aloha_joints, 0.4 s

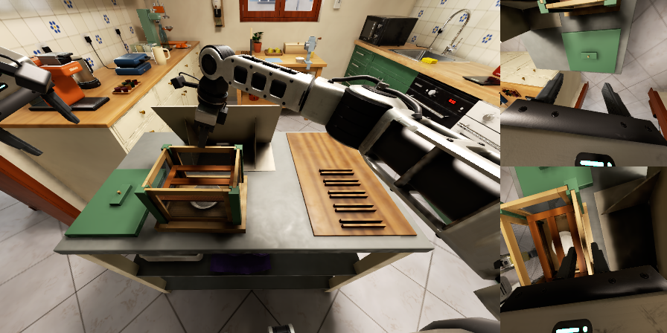R joints 86 1 -78 59 89 -81 -27, 528 91 215, 4 34 -94, 99 -11 1, 28. L joints 111 71 -86 116 -93 102 -70, 420 339 329, 31 15 -94, -89 40 -23, 73. Torso joints 472. Base. Head -5 46. Camera 120 -7 507, 70 -7 -71, -9 -100 0
[1.940, 1.232, -1.504, 2.016, -1.617, 1.775, -1.222, 0.66, 1.507, 0.016, -1.354, 1.030, 1.554, -1.408, -0.472, 0.25, 0.472, 0.000, 0.000, 0.000, -0.093, 0.794]

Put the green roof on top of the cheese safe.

[1.746, 1.169, -1.631, 1.912, -1.799, 1.653, -1.116, 0.98, 1.629, 0.232, -1.413, 1.396, 1.500, -1.517, -0.051, 0.25, 0.472, 0.000, 0.000, 0.000, -0.091, 0.794]
